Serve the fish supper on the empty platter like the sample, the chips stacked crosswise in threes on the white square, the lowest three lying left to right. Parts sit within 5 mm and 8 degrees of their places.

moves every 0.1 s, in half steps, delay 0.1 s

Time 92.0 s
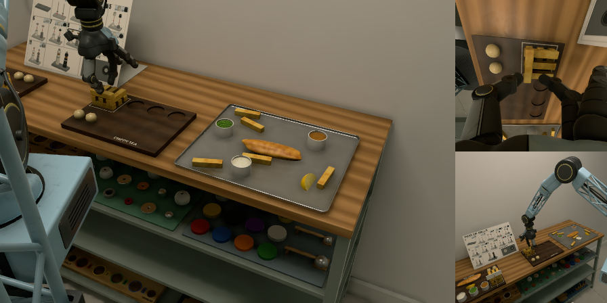C537 R411661550502600505538494592034t500470676i530620661m500527679r470620661e401509468

R625478490498454501500t500488500i500504496m500512500r500503497
R629486489498446501500t500487500i500505496m500512500
R629492492498442501500t500487500i500503497m500512500
R626496491498438501500t500487500i500505496m500512500
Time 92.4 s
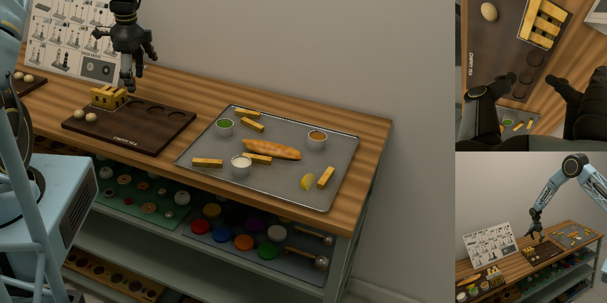C537 R439656548500600505501495600065t500455676i530623659m500543679r470620661e425505465

R626496491500436500500t500489499i500502498m500510499r500505496
R626498491500434500500
R625500490499434498500
R626502491499434498500m500502500
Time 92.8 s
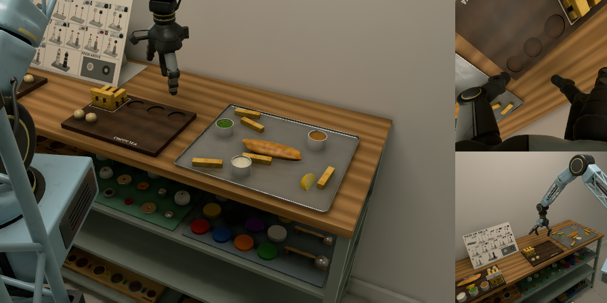C537 R461656547498600504462495592084t500445676i530625657m500552678r470624658e441507462

R626506491499434498500
R629508489500436500500
R630512491500438500500
R629518489500442500500
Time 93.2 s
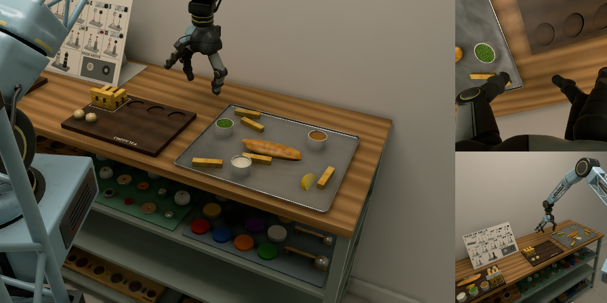C537 R486657545497600502425496566086t500444675i530625657m500554678r470625657e461513459

R625526490499448498500
R612540491499460498500
R592550494500472500500
R560556496502484499500
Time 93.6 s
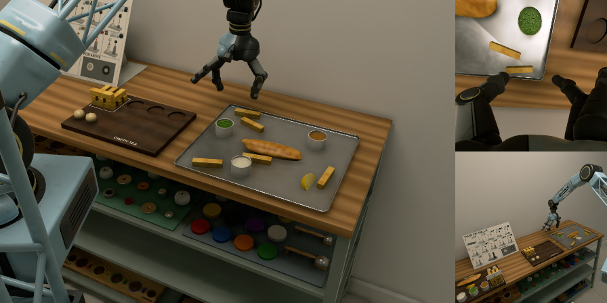C537 R510663543497600500407497537086t500444675i530625657m500554678r470625657e479523456

R532554498502492499500
R509536499
R500516500
hold
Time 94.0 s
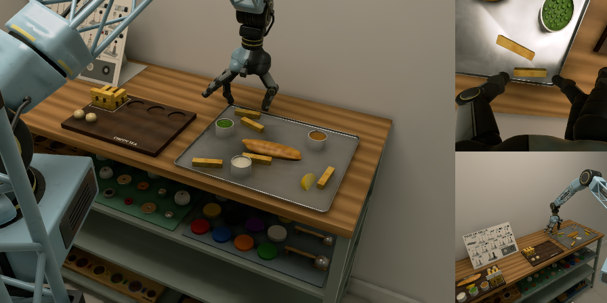C537 R516672543497600501405497532086t500444675i530625657m500554678r470625657e485533457

hold
hold
R502508503
R503516505
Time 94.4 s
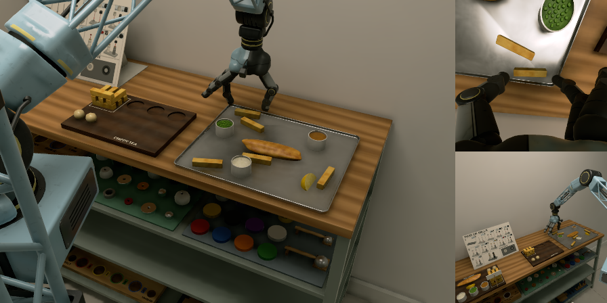C537 R516672543497600501405497532086t500444675i530625657m500554678r470625657e485532457

R502526503
R500530500
R499528498
R500522500
